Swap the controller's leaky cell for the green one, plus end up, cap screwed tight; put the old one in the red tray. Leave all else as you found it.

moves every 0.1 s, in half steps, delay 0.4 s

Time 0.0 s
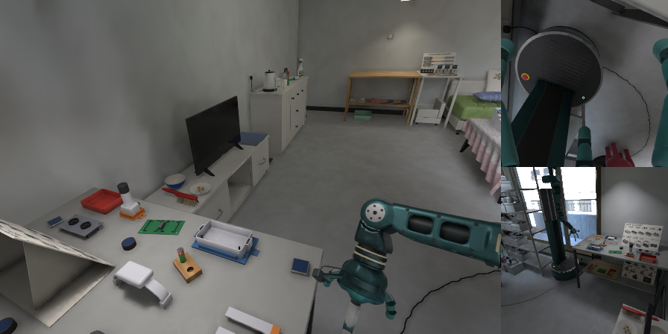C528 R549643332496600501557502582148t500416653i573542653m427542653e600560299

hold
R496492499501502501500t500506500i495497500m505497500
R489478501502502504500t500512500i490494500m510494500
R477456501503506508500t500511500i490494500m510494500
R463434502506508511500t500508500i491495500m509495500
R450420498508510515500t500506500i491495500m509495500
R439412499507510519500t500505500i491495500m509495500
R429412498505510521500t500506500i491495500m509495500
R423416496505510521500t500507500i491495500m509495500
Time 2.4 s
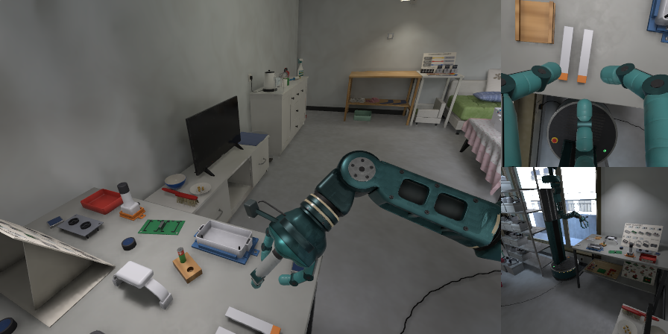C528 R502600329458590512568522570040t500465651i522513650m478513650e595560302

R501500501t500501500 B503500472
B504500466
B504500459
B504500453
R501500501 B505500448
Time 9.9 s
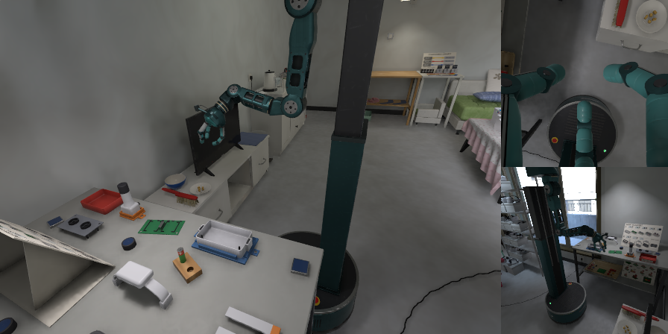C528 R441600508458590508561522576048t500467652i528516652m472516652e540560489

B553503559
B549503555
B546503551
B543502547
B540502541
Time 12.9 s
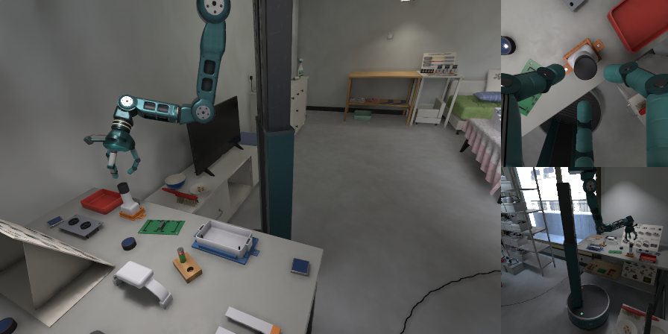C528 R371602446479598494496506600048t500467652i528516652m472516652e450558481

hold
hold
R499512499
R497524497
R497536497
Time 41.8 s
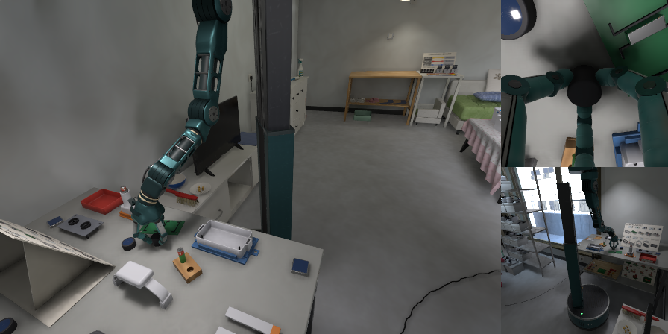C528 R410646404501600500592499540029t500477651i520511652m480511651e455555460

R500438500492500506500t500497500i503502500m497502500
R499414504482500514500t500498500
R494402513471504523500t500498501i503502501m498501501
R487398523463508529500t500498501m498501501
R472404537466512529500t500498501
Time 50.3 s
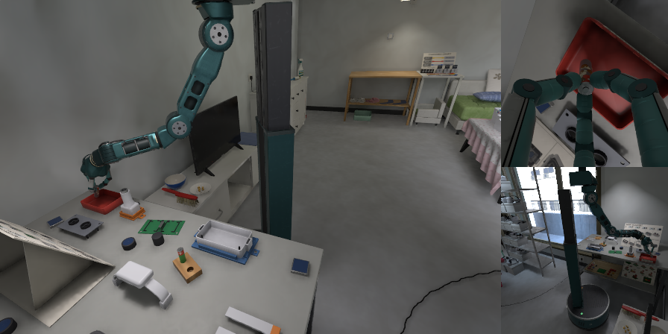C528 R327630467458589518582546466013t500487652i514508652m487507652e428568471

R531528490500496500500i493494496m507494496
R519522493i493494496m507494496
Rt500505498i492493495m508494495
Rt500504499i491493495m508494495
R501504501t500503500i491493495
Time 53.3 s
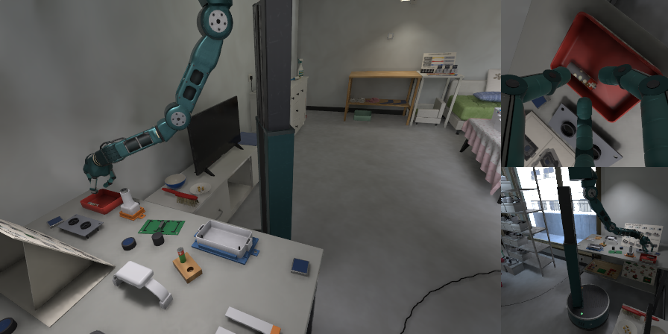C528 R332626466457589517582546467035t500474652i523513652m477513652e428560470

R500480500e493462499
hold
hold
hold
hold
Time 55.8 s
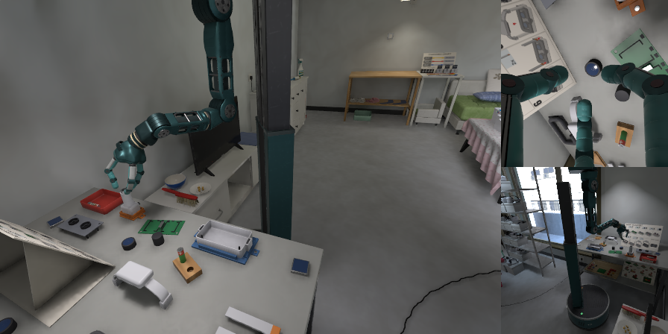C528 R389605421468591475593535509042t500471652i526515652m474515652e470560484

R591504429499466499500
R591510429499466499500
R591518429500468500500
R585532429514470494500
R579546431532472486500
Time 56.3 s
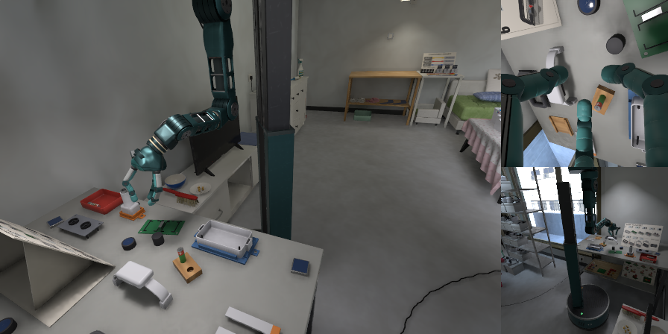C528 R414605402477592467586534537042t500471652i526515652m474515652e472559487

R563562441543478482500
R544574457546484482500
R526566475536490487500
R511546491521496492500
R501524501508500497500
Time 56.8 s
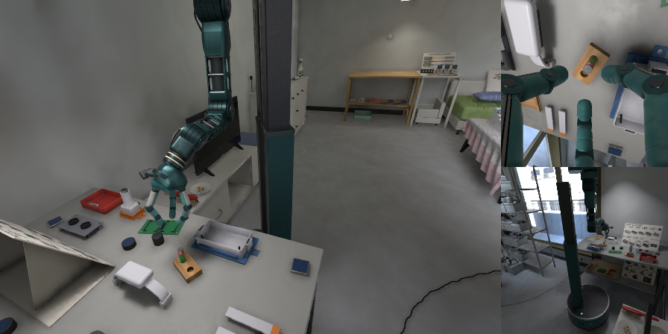C528 R437613385491597477574522563042t500471652i526515652m474515652e469559477

hold
R500498500500500500500
hold
R500500497t500501500i499499500m501500500
R491506492500502500500t500504500i496498500m504498500
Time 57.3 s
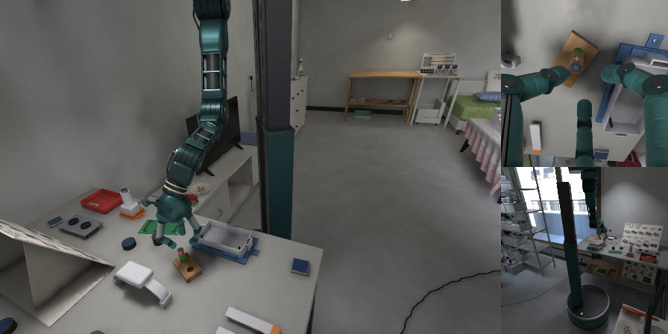C528 R441626381500600500572500570042t500471652i526515652m474515652e466555457

R482514487500504500500
R484524488t500504500i496498500m504498500
R493532496t500504500i496498500m504498500
R499532501t500504500i496498500m504498500
R500526500t500504500i496498500m504498500
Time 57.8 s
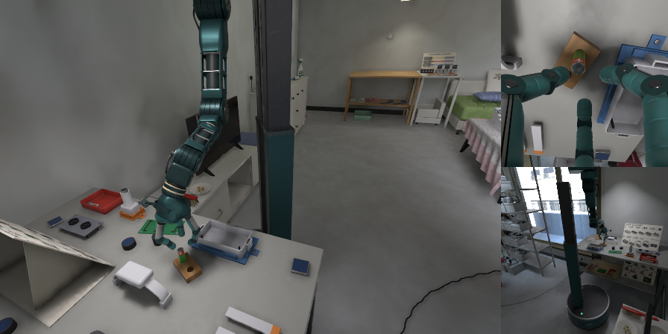C528 R440627380500600500572500569037t500473652i524514652m476514652e465554456

R501516499t500504500i496498500m504498500
Rt500504500i496498500m504498500
Rt500504500i496498500m504498500
Rt500504500i496498500m504498500
Rt500504500i496497500m504498500
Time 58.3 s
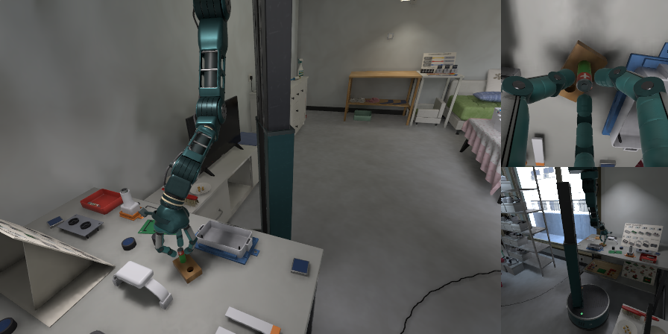C528 R439634379500600500573500569025t500480652i518510652m482511652e464552451

R499500501t500499500i500500499m504498500
Rt500502499i497498498m502499499
R500486500t500509496i489493494m509495494
R500466500t500513494i484491491m513492491
R497440503486502504500i485491492
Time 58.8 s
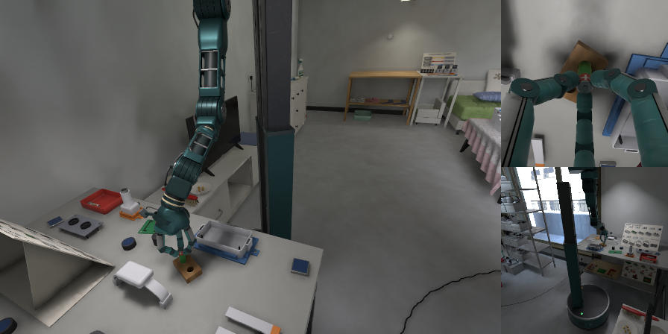C528 R439634379500600500573500569015t500484653i514508653m486508653e464552451

R493420510469504510500m513493493
R484406526455508514500t500512494i484490491m514492492
R471400538447512517500t500514493i482489489m516491490
R452410554458520514500t500515492i480488488m518490489
R435426566479526508500
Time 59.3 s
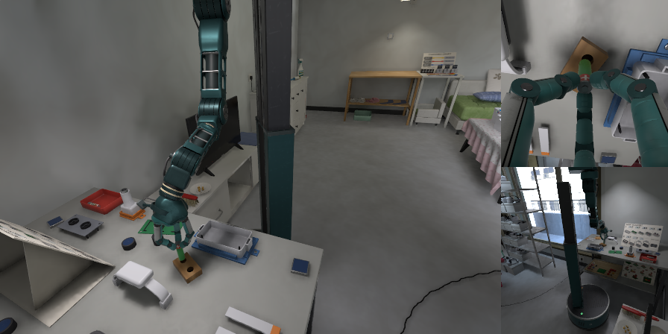C528 R438625379498600493573506568012t500486652i513508652m488507651e465554456

R423448571493530502500
R416468575500532500500
R414482581500536500500
R415492582500538500500
R414498584501538499500
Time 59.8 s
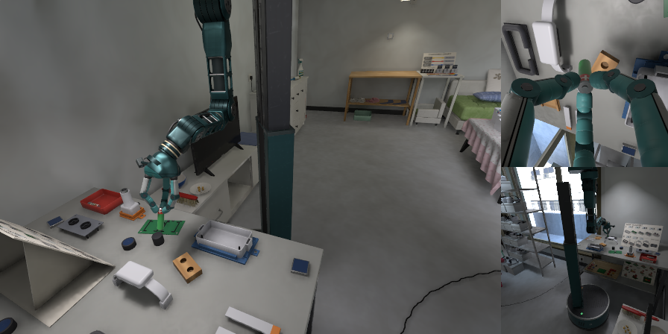C528 R427602391484592464581534548012t500486652i513508652m488507651e470559482

R412500585503538500500
R411500584501538501500
R412502582500538500500
R412502582508538491500
R409504583517538478500
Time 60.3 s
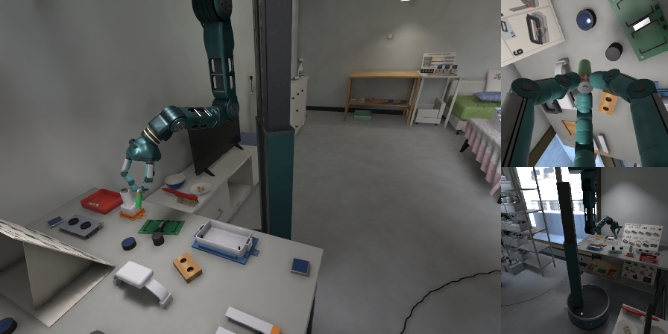C528 R404599413475592470593532520012t500486652i513508652m488507651e472559487

R409506577522536463500
R415510571523532456500
R435514554519522464500
R462518533513512477500
R485514516508506488500
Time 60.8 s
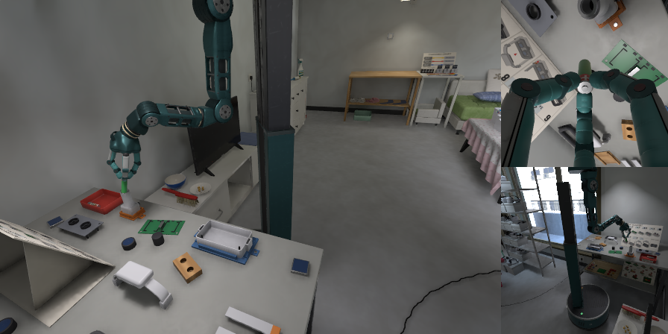C528 R381600435477596486597521490012t500486652i513508652m488507651e466559481

hold
Rt500512494i484489490m514492492
Rt500511495i486491492m512493494
Ri486491492
Ri486491492
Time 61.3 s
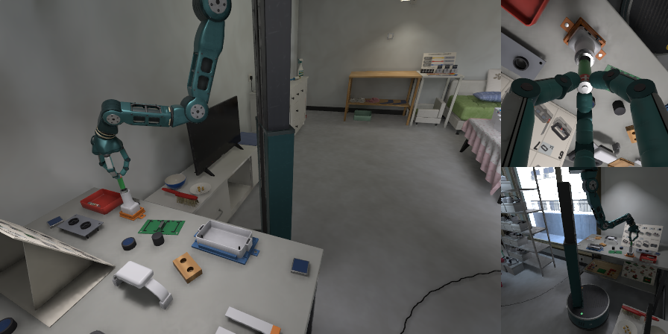C528 R369604446501600500597499476012t500486652i513508652m488507651e445555472

R500502500i486490492m512493493
R500508500i486490492
R499516501i486490492
R499518501i486490492
R499516501i486490491
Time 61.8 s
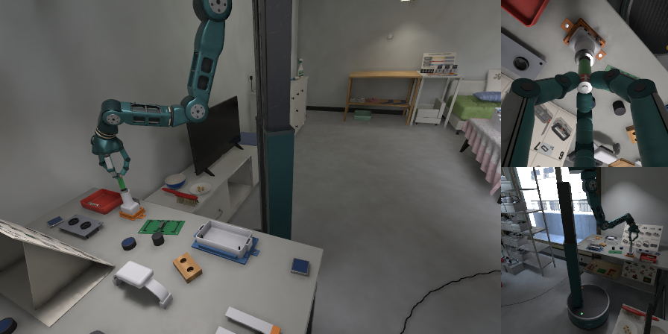C528 R370604446500600500597500476012t500486652i513508652m488507652e445554472

Ri486490491
R500502500i486490491
Ri486490492
Ri486490492
R500504500i487490492
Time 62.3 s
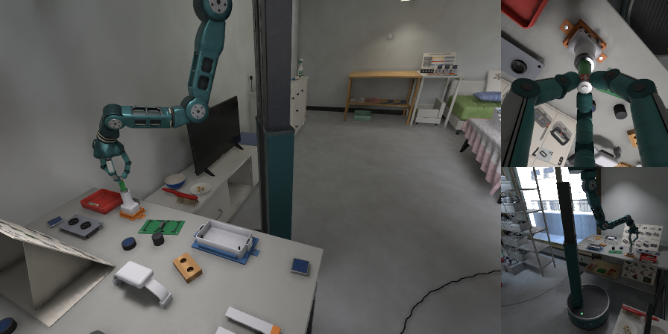C528 R369608446500600500597500477012t500486652i513508652m488507652e445555472

R500516500i486490492
R500530500i486490492
R501538499i486490492
R501540499i486490491
R500530500i486490491
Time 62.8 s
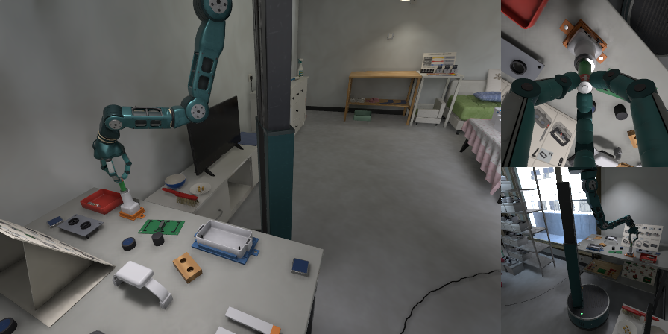C528 R369608446500600500597500476012t500486652i513508652m488507652e445555472

R500520500i486490491
Ri487490492
Ri487490492
Ri487490492
Ri487490492
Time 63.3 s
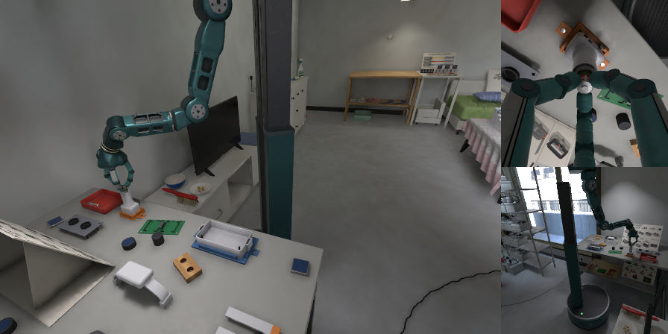C528 R369617446500600500597500476012t500486652i513508652m488507652e445555472

Rt500507496i491493495m508495496
Rt500502499i498498499m502499499
Rt500499500i501500500m499500500
Rt500499500i501501500m499501500
R500496500t500498500i501501500m499501500
R500480500t500498500i502501500m498501500
R507464493497496506500t500493500i505503500m494503500
R531460469490488520500t500488500i510506500m489506500
R559468446483480536500t500484500i514508500m486508500
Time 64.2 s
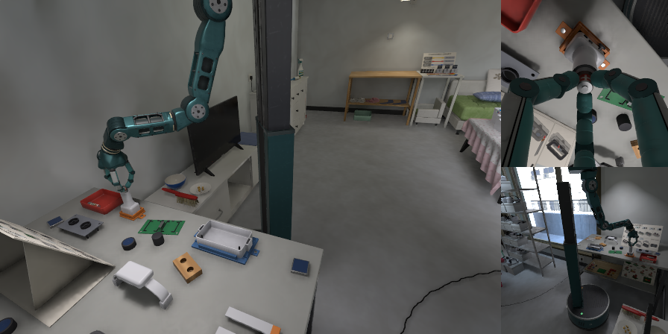C528 R370618446500600500597500476016t500484652i515509653m486508652e445555472

R579480431477474547500t500486500i513508500m486508500
R587490422474470544500t500491500
R586498416480468528500
R582506415491466510500
R579518415496466502500
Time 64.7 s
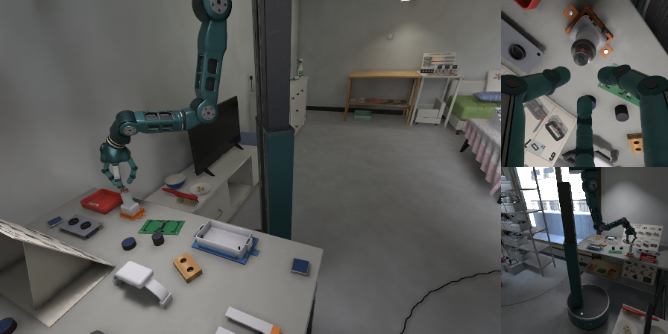C528 R375610440486599493598513484040t500471652i524514653m476514652e456558476

R574534418503468494500
R567556426515472484500
R555574436527476473500
R537588456535484467500
R520584472535490470500
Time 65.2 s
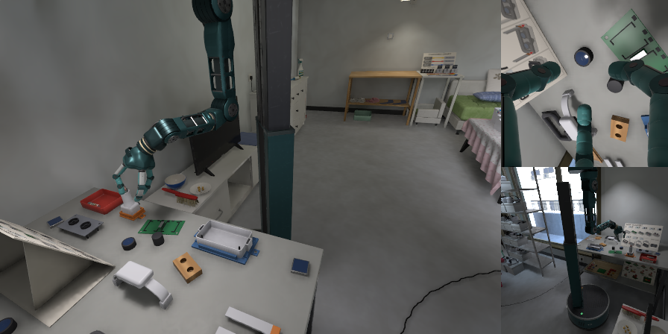C528 R397610418470592474594533509059t500462652i533519653m467519652e471559486

R508564485524494479500
R501540496514498488500
R500518503
hold
hold
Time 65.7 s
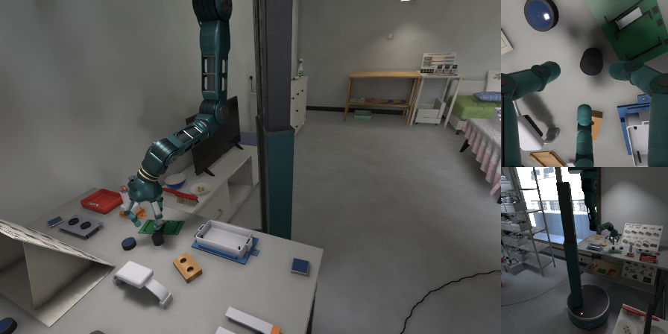C528 R410630404495600493595507531059t500462652i533519653m467519652e461557469

hold
R500514500t500504500i496498500m503498500
R501528501t500505500i495497500m504498500
R501534501t500505500
R501532501t500505500i495497500m504498500
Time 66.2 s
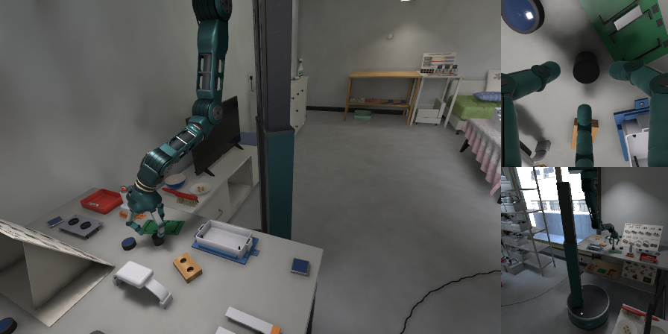C528 R410635404500600499595500532059t500462652i533519653m467519652e458556464

R501528501t500505500i495497500m504498500
R501522501t500505500i495497500m504498500
R500512500t500505500i495497500m504498500
Rt500505500i495497500m504498500
Rt500505500i495497500m504498500
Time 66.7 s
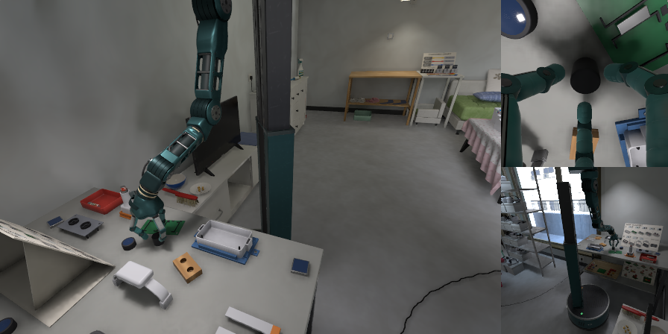C528 R410641404500600500595500532048t500468652i528516653m471517652e457555461

R500500500t500505500i495497500m504498500
Rt500500499i499500499m504498500
Rt500507497i490494495m509495496
R500498500t500516493i480488489m518489491
R499480499499500501500t500517493i479488489m519489490
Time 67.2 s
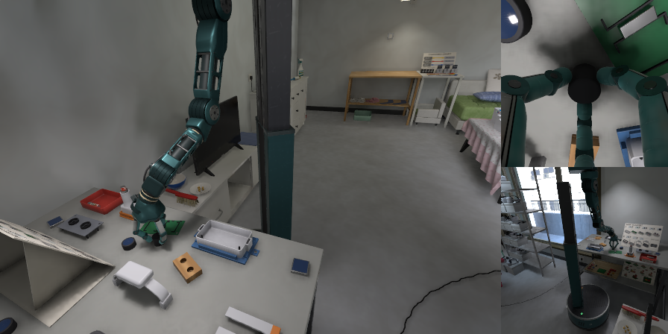C528 R411645404500600499595500532033t500476653i521512653m477513652e456554460

R499458501495500506500t500515494i481489490m517490491
R499434504482500514500
R498416511470500524500t500515493i480488489m519489490
R490402520463502529500t500518492i478487487m521488489
R480394531463506529500t500520490i475485484m523486486
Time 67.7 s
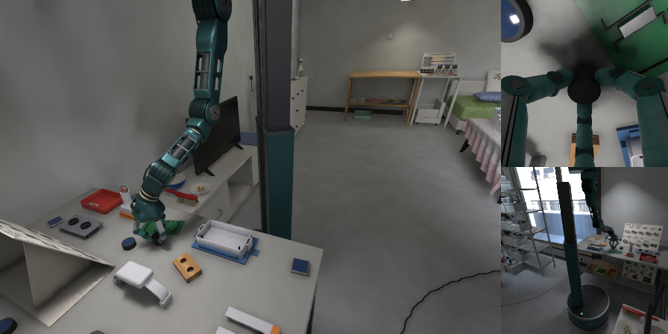C528 R410643404500600499595500532029t500478652i519511652m479512652e457555461

R461398543474512523500i474485484m525486486
R443412557488520513500t500520490
R428436567497526506500
R419460578501530501500
R414482584508532494500
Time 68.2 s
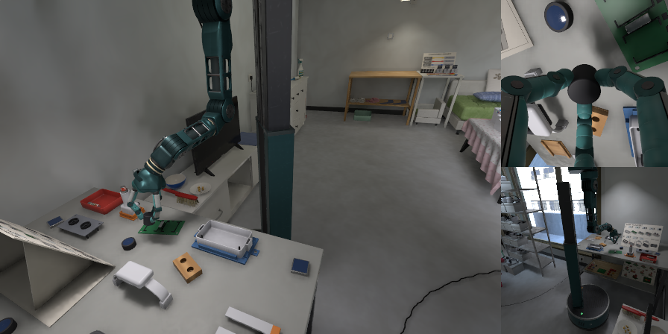C528 R408620407480595475593527526029t500478652i519511652m479512652e469559482

R411494587515532484500
R410502585521530471500
R412508580525528458500
R427514563522522461500
R453518541515514471500
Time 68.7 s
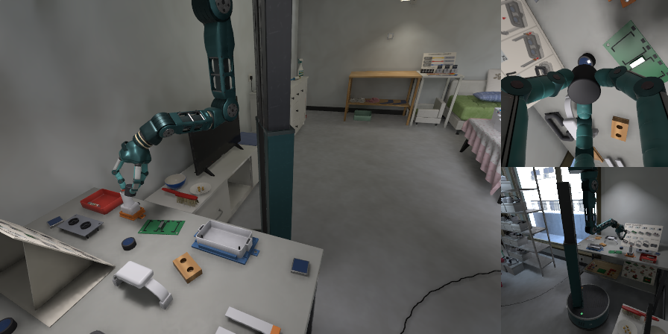C528 R389605426470593477595531504028t500478652i519511652m479512652e471560485

R477516522509506484500
hold
R503500503t500517492i478487487m521488488
Rt500514494i482489490m517490491
Ri482489490
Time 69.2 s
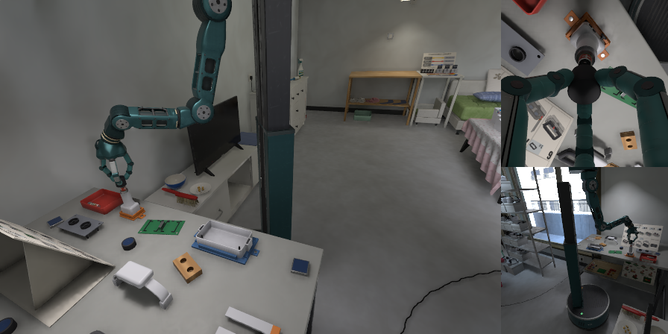C528 R370609445497600498599502486028t500478652i519511652m479512652e448556473

Ri482489490
Ri482489490
R499502499
hold
hold
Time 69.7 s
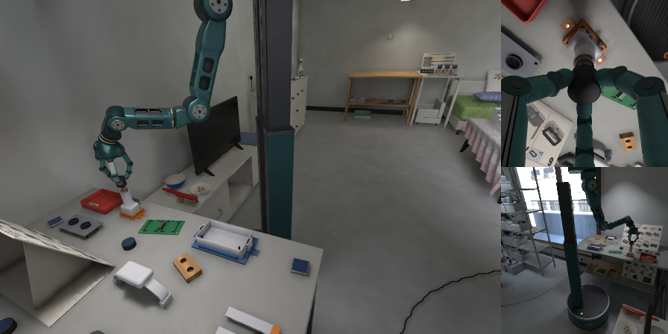C528 R370609446500600500599500485029t500478652i519511652m479512652e446555473

hold
R500516503
R500530506501502499500t500513495i484490492m515491493
R502530504t500512495i485490492m514492493
R501522501500504500500i486491493
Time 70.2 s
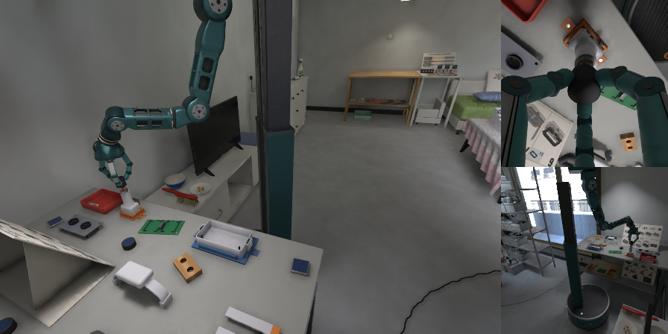C528 R369610446500600500599500485029t500478652i519511652m479512652e446555473

R500512500499526501500t500511495i486491493m513492494
R500506500500554500500i487491493m513492494
R501502499500584500500i486491493
R501502499500604500500t500513495i484490492m515491493
R501504499500616500500t500514494i482489491m517490492
